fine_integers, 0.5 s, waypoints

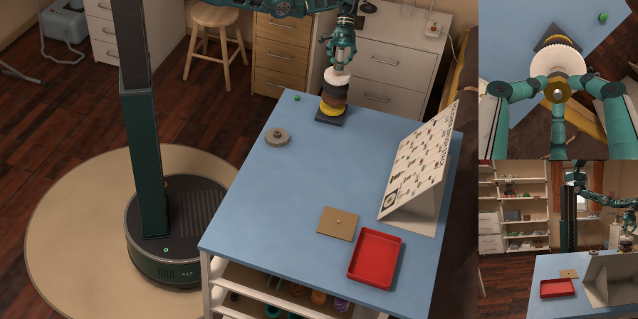R 636 12 255, 0 0 -100, 32 95 0, 30, tips 0 -23 151, 20 12 152, -20 12 152. Base. Camera 2 -1736 1545, 10 70 -70, 99 -14 1
63569,1181,25465,5072,30983,5,3000,0,-2323,15150,1993,1150,15164,-2049,1183,15174,0,0,0

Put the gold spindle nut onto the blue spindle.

63602,1107,25614,4896,31014,-1,3234,0,-2530,15166,2057,1159,15218,-2109,1189,15227,6,1,-4
